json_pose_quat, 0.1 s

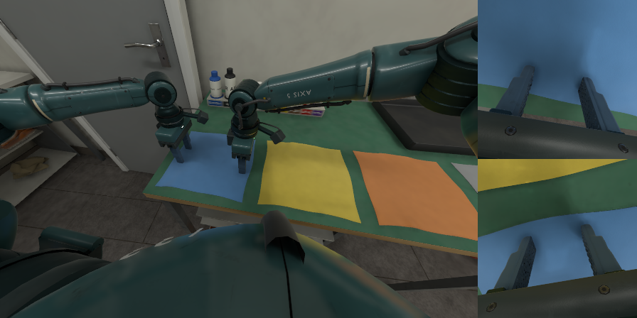R 420 63 14, 0 0 -100, -100 0 0, 53. L 422 262 14, 0 0 -100, -100 0 0, 52. Base. Head 12 49. Camera 105 15 390, 65 13 -75, 20 -98 0
{"right": {"position": [0.420, 0.063, 0.014], "rotation": [0.001, 0.706, -0.708, 0.002], "gripper": 0.053}, "left": {"position": [0.422, 0.262, 0.014], "rotation": [0.002, 0.706, -0.708, -0.001], "gripper": 0.052}, "base": [0.000, 0.000, 0.000], "head": [0.201, 0.850]}

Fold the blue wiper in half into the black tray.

{"right": {"position": [0.420, 0.063, 0.010], "rotation": [0.002, 0.706, -0.708, 0.001], "gripper": 0.045}, "left": {"position": [0.422, 0.262, 0.011], "rotation": [0.005, 0.705, -0.709, -0.003], "gripper": 0.046}, "head": [0.203, 0.849]}
